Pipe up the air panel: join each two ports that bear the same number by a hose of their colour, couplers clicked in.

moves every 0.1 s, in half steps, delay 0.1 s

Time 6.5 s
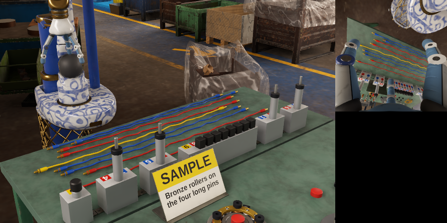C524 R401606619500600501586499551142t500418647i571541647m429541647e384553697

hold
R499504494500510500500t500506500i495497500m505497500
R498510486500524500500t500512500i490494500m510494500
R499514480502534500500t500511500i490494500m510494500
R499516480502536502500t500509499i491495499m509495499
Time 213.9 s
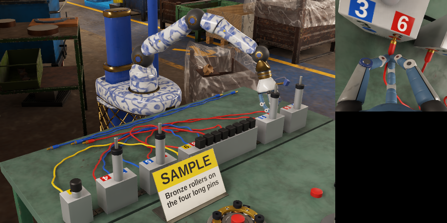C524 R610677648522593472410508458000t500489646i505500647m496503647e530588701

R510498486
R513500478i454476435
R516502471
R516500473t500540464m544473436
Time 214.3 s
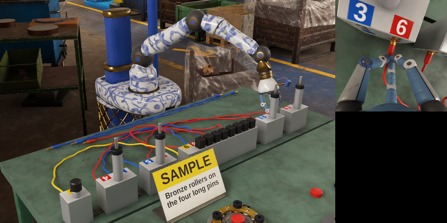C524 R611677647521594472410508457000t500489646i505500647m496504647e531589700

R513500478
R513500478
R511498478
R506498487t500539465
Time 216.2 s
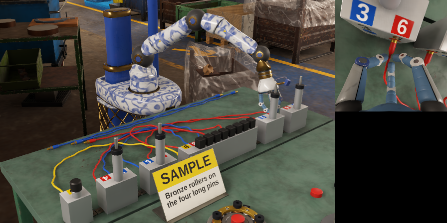C524 R611677648522593472410508458012t500484646i511506645m489507645e530588701

Rt500501500m500500501
Rm502499500
R500496500
R497476505
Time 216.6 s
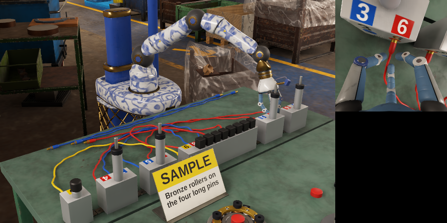C524 R611677648522593472410508457024t500480647i517510647m482510647e530588701

R491448509
R479428525500506502500
R467420541500512502500
R448430546500516502500
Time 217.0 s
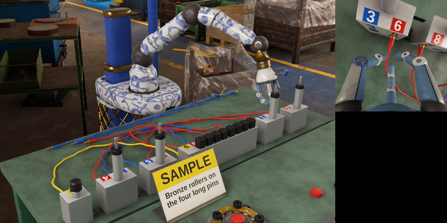C524 R608665652521593471409508460023t500480647i517510647m483510646e527582704

R425450543502520502500e441438537
R408474521502522502500
R398492496503522504500
R394504481503522504500
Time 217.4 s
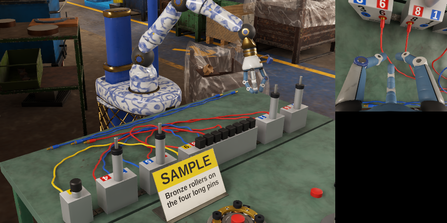C524 R590656658516594469404508474023t500480647i517510647m483510646e514569712

R393508473503524504500
R395510471503524504500
R396510468501522504500
R396510468501522504500
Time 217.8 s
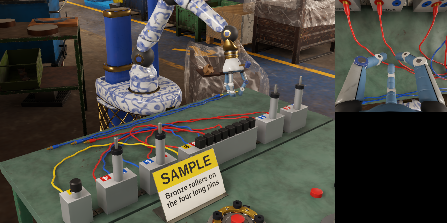C524 R570657653510594468401507489023t500480647i517510647m483510646e503562714

R397510470503522504500
R397510470502522502500
R397508470502524502500
R397508470503524504500
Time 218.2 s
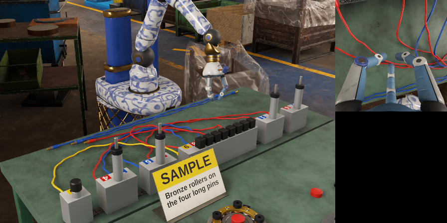C524 R547660646504595468400506506023t500480647i517510647m483510646e494558714

R397510470503522504500
R397510470502522502500
R397510470500522502500
R399508470500522502500
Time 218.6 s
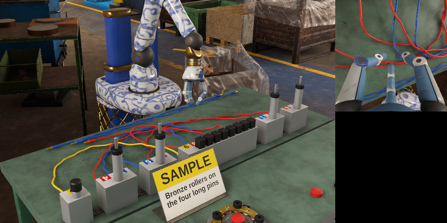C524 R521662639497595470403505525023t500480647i517510647m483510646e486556714

R397508470503522504500
R397510470502522502500
R397510470502522502500
R397508470502522502500
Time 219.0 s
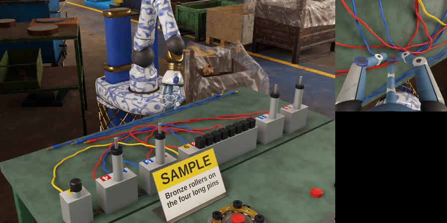C524 R501664633492596472408504539023t500480647i517510647m483510646e482556712

R397508470500522502500
R397510470500522502500
R398510468502522502500
R396510468502522502500
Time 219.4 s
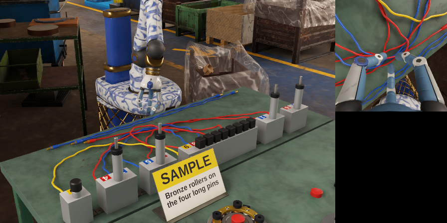C524 R475666626487596476417503556023t500480647i517510647m483510646e480557707

R397508470500522502500
R397510472500522502500
R397512470502522502500
R399518470502522502500
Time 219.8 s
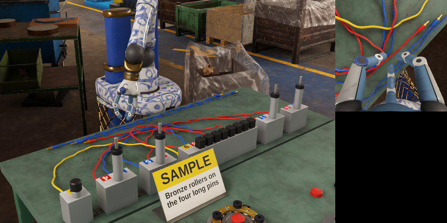C524 R452669620483596480428501569023t500480647i517510647m483510646e479560697

R403526471502522502500
R420532477500516500500e474526445
R441534484498510500500e474522459
R469522492e486514476
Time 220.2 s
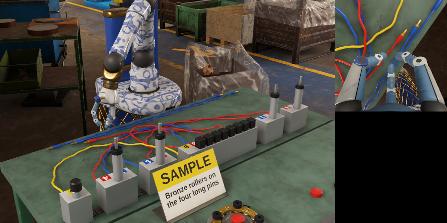C524 R432675614480597484438500579023t500480647i517510647m483510646e475566684

R492508497500502502500e497506492
hold
hold
hold
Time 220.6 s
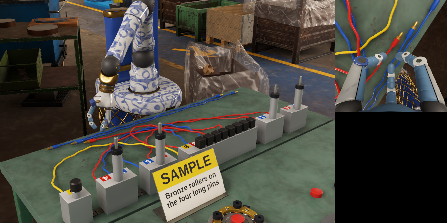C524 R430677613479597485439500580023t500480647i517510647m483510646e473568681

hold
R495512495500506500500
R490528487500512500500
R488538486500516500500
R491542491498518500500
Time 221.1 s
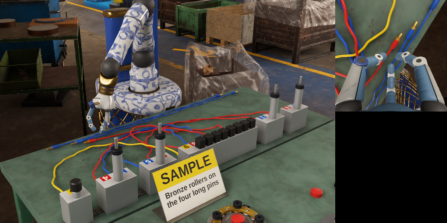C524 R429679613479597485442500581023t500480647i517510647m483510646e473570678

R495536495
R500526498500504500500
R500512500
hold
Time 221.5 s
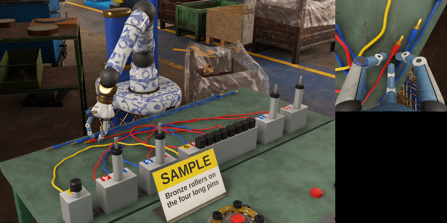C524 R427687611477596487450500587022t500480647i517510647m485509645e474574672

Rm496502503
Rm494502503
Rt500502500i497498500m497501503
R498508500t500505500i495497500m500500503
Rm500499502
R500510500t500505500i495497500m500499502
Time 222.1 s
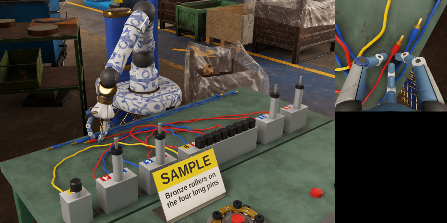C524 R427687611477597487450500587017t500482646i515509647m488508644e474575672

Rt500504500i495497500m501499502
Rt500504501i495497500
R498512502t500504500i495497499m501498501
Rt500505500i495496499m502498501
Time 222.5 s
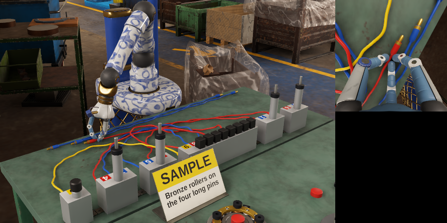C524 R428687610477596486450501587008t500486647i509506647m491506645e474575672

Rt500506499i494496499m502497501
Rm502497501
Rt500502499i493495498m499499500
R496514503t500512494i485491491m510493493
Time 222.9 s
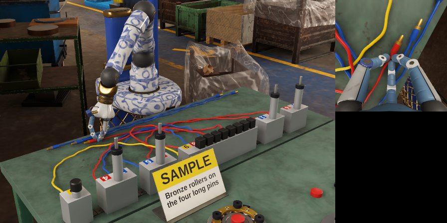C524 R428687610477596486450501587005t500487648i508505649m493506647e474574672

R496512503t500529481i466480469m530482474
R496502503t500542466i456474443m541475450
R498488502t500544461i454473434m538475447
R502468500t500543461
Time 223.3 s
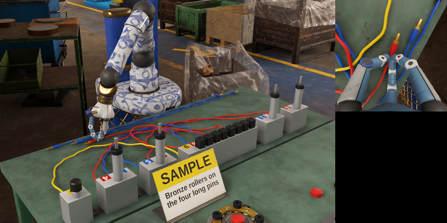C524 R427687610477596487451501587000t500489647i507504648m498505643e474574672

R508452499t500540467i456475443m535476455
R512452496t500535473i459477453m531478464
R515458494t500531479i463479463m527481473
R510476497t500526484i469482472m521484481
